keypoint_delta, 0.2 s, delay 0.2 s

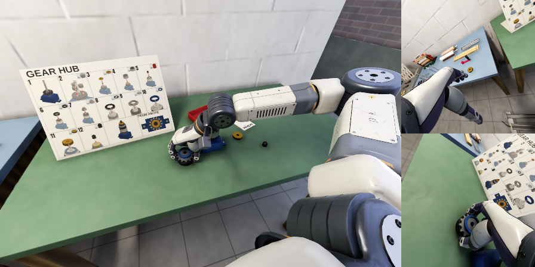R -52 426 370, 0 100 0, -97 0 25, 50, tips 15 14 124, 24 78 125, 6 79 125, -10 40 63, -21 39 57. L -596 203 -110, 0 100 0, 58 0 -81, 96, tips 15 12 123, 21 -106 124, 4 -106 125, -13 -107 122, -28 -104 102. Base. Head -36 41. Camera 1293, 0 65 76, 100 0 0

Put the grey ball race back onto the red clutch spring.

R499496500485500504514500497t502530493i499484497m501485496r500501495l500501496 L500500500 B500500500
